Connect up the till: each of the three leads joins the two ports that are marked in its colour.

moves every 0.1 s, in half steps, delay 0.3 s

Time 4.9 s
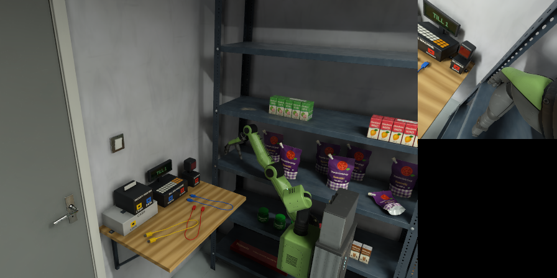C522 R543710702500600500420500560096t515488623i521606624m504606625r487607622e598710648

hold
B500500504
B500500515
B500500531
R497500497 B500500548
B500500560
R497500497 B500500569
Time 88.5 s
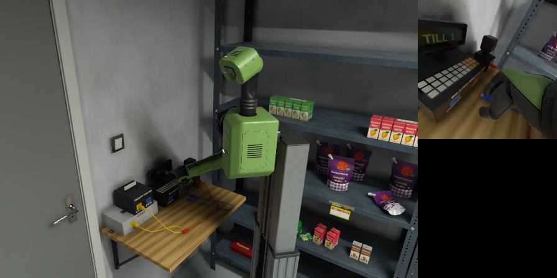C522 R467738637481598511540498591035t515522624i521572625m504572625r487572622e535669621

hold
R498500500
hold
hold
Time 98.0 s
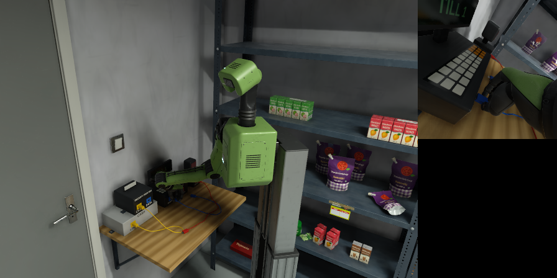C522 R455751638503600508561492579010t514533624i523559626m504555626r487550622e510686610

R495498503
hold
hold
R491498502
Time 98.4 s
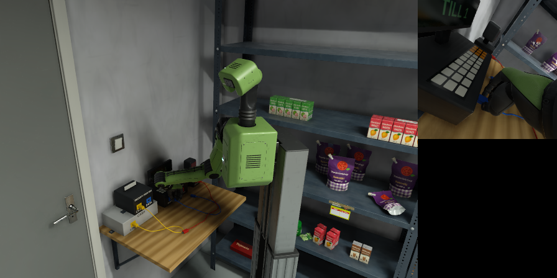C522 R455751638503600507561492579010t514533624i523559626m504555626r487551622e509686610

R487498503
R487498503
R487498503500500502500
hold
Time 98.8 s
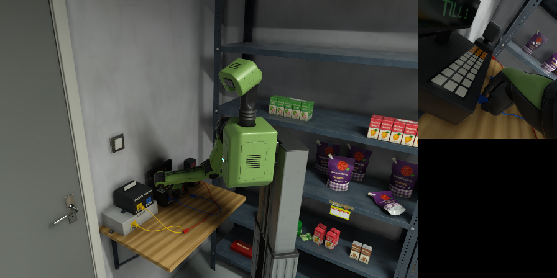C522 R455751638503600507561492579010t513533624i523559626m504555626r487551622e509686610

hold
R485498502
R480498505500500502500
R476496506
R472496505498498501500
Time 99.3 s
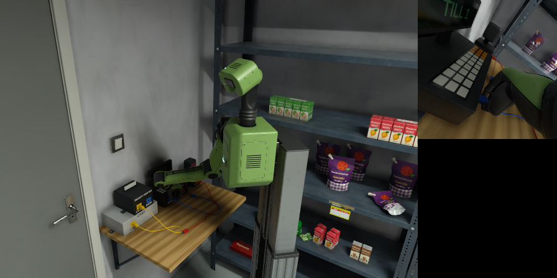C522 R454751638504600507561492578010t513533624i523559626m504555626r487551622e508686609

R472498505
R470496505499498504500
hold
hold
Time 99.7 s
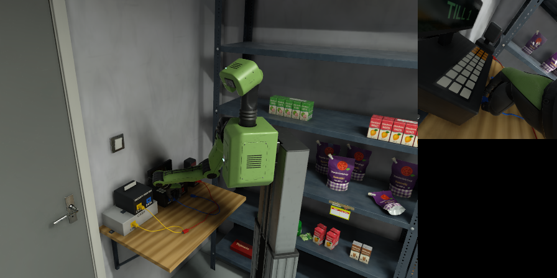C522 R453750639505600506562492578009t513533624i523560627m504556626r487551622e505685609

R481496501
R490498500
R498498500503498505500
R504500499
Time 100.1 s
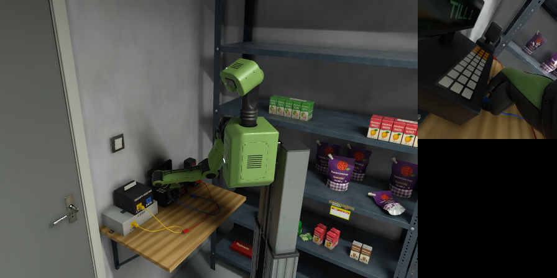C522 R453750639505600505562493578009t513534624i523561627m504557626r487551622e504685609

R507500498501498502500
R507500496
hold
hold
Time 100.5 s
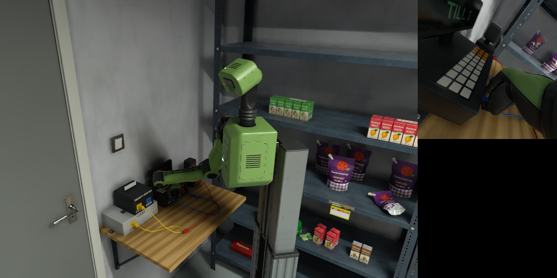C522 R453751639503600507561492579009t514534624i523560627m504556626r487551622e507686609

R502500499
R498500500i497482493
Rt502517494i498488495m500496497r500504500
Rt501503498i499499498m499506499r499512500
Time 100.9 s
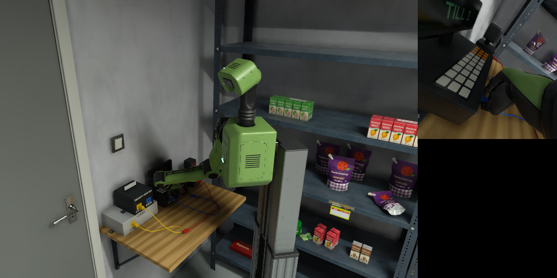C522 R453751639503600507561493579009t515533624i523560627m505555626r488550622e508686610

Rt501494500i500507499m500511500r500516500
Rt501493500i499508499m500513500r500511500
Rt501492501i499508500r501508500
Rt500496501i499503500m500503500r500504500
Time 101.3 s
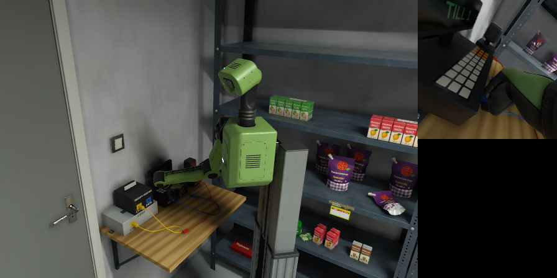C522 R453751639503600507561493579011t514533624i523560626m504556625r487554621e508686610

Rt500499500
R500496498t500497500i500503500m500503500r500505500
R508474494504500499500m500504500
R517450488507498498500i500503500
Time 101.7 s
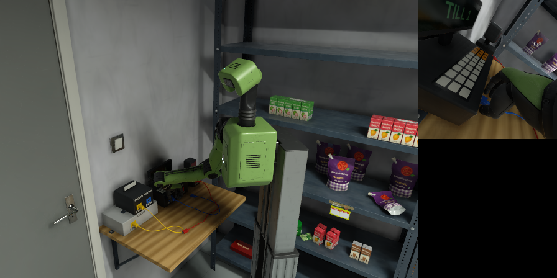C522 R453751639503600507561493579029t515525625i521569625m504569625r488567622e508686610

R524444485510494502500
R529452485510490509500
R532460479509486515500
R533462477506484516500
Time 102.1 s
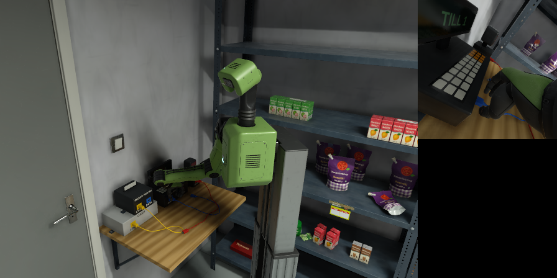C522 R454747638503600509561491579034t515523624i521571625m504571625r488572622e510685611

R521476483503488511500
hold
hold
R496502499500500500500
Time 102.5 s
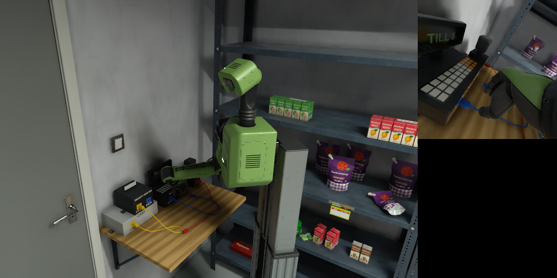C522 R461736634493599516554490584035t515522625i521572625m504572625r488572622e522683617

B499500500
B492500501
B478500503
R504498501 B462500507
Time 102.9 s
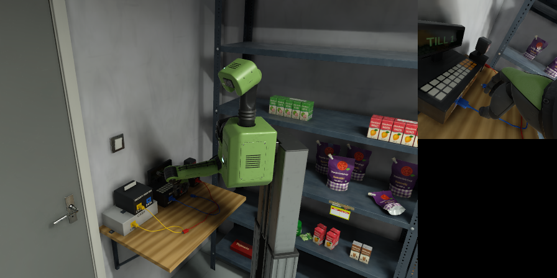C522 R461735633491598516552491585035t515522625i521572625m504572625r488572622e524683618

B450499511
B442499512
B438499511
B439499509
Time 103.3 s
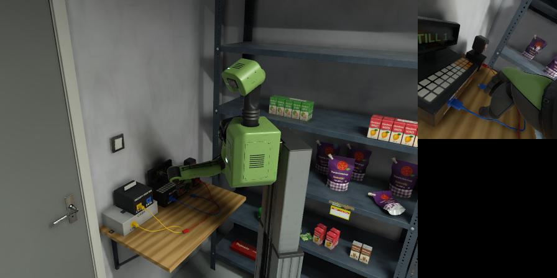C522 R468736634492598516552491585035t515522625i521572625m504572625r488572622e532683619

B447499508
B458499506
B472499503
B487500501
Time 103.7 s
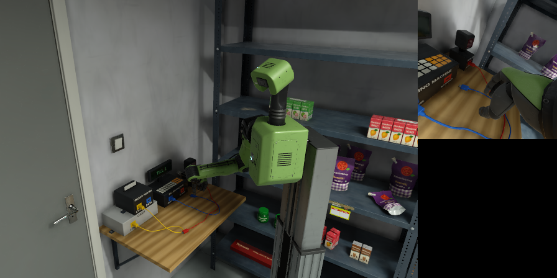C522 R490735636490598516550491586035t515522625i521572625m504572625r488572622e553683622

hold
hold
hold
hold
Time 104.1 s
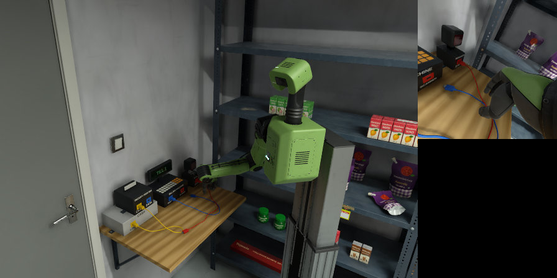C522 R502735637490598515548491587035t515522625i521572625m504572625r488572622e565683625

hold
hold
hold
hold
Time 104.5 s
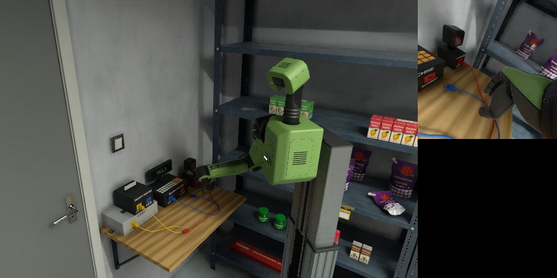C522 R501735637490598515548491587035t515522625i521572625m504572625r488572622e564683625

R484518531499492496500
R468536562500484490500
R457546580499482487500
R458546578497482487500
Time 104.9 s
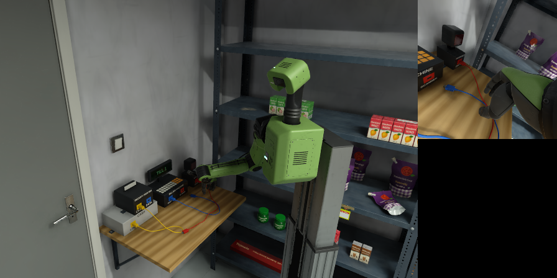C522 R501735637490598516549491587035t515522625i521572625m504572625r488572622e564683625

R466540570496484491500
R476532556498486493500
R487518534
R495504513500496500500
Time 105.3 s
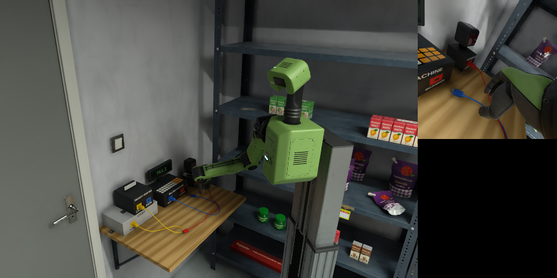C522 R494744651497599513538489592035t515522625i521572625m504572625r488572622e558681625

hold
hold
hold
hold
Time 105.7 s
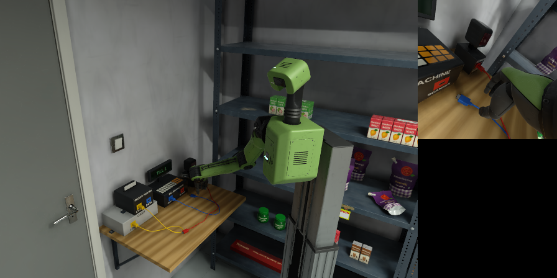C522 R490748659499599512531489594035t515522625i521572625m504572625r488572622e554680625

R482514506496498499500
R466528514492494500500
R459540514489494501500
R468544513489498501500
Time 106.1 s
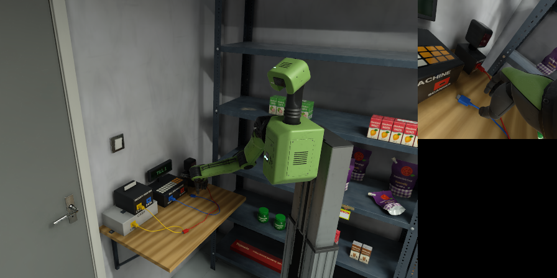C522 R490748659499599512531489594035t515522625i521572625m504572625r488572622e554680626

R482540508491500502500
R493528502495500503500t500505500i500496500m500496500r500496500
R500516502t500506500i500495500m500495500r500495500
R500508500500500502500t500506500i500495500m500495500r500495500
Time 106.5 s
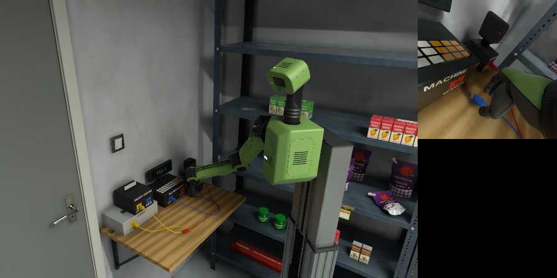C522 R483757661498600504529496596035t515522625i521572625m504572625r488572622e545681621

R500506500t500506500i500495500m500495500r500495500
Ri500495500m500495500r500495500
Rt501505500i500495500m500495500r500495500
Rt502506500i500495500m500495500r500495500
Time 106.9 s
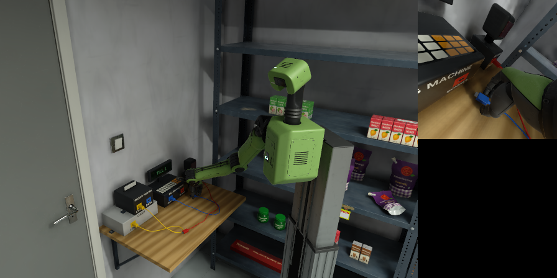C522 R482759661496600502528499596026t514526625i521567625m504567625r488567622e543681619

Rt503506500i500495500m500495500r500495500
Rt503507500i500494500m500495500r500495500
Rt503503500i500496500m500495500r500495500
R509506506t504511497i499495498m500498499r500495500
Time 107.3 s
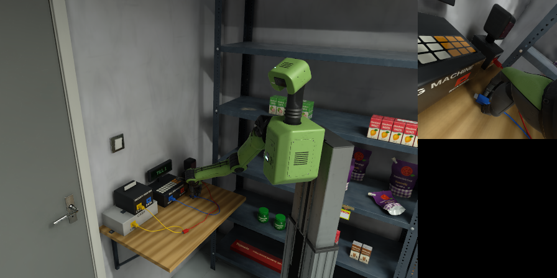C522 R481759661496600502528499596017t512529625i521561626m504561625r488561622e542681619

R509500506t505520493i499492496m500497497r500497500
R509492504503500497500t505528490i499488495m500495497
R509478504505500497500i499487495m500494497r500499500
R504462501507500498500
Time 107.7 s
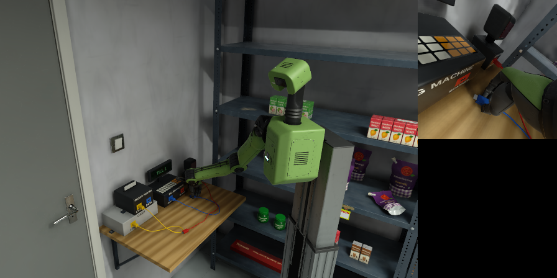C522 R481759661496600502528499596014t512529625i521558626m504559626r488555622e542681619

R502442499509502498500t504520493i499487495
R500432498511502497500t504517494i499489496m501496498
R499452498
R500480500t504519494i499487496m501495498
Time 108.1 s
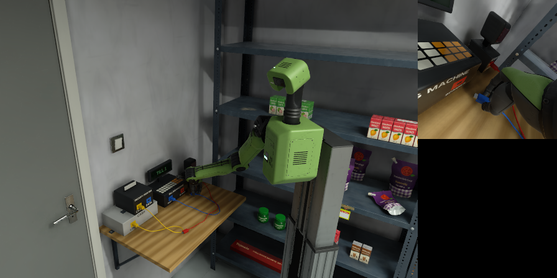C522 R482754662498600505528496596011t513534624i521560626m504559625r488555622e544681621

Rt503517494i500488496
hold
R501498496t503517495m500495498
R508490475501508502500
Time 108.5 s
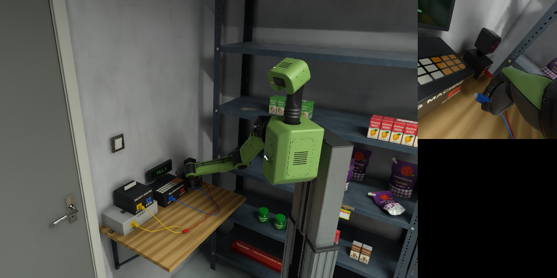C522 R482746661499600509529491595011t513533624i521560626m504559625r488555622e547679624

R518482451503516505500
R526482436502520507500
R528488437500522506500t503520493i498487495m500495498r500498499
R518494459499514504500t504522492i498486495
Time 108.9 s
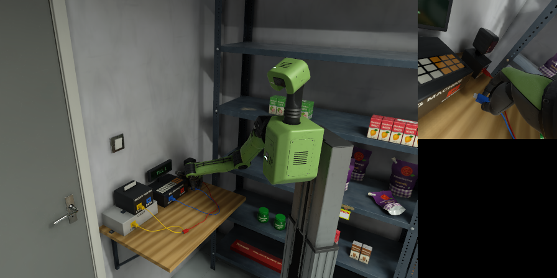C522 R483745659498599510532491594011t513533624i522560626m504558625r488555622e547680624

R506500483500506502500t504524491i498484495m501494498
Rt503517494i499488496m501496498
Rm501496499
Rt503518494
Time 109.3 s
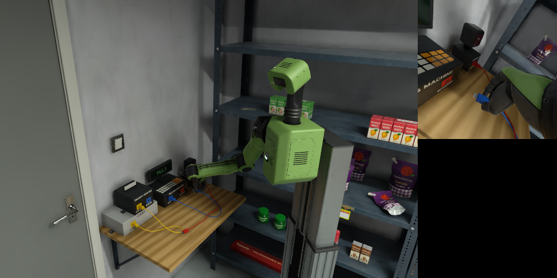C522 R488742648496599511543492590010t513533624i522560626m503558625r487554622e552682622

hold
R500494500
R500480500e500482500
R500464500e500464500
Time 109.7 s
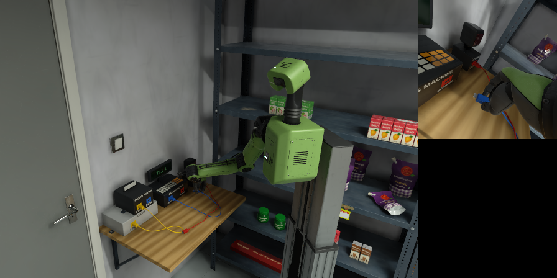C522 R488743648495599511544492590011t514533624i522560626m504558625r487555622e552682622

R500454500e500454500
R502456499e500456500
R500468500e500466500
R500486500e500484500
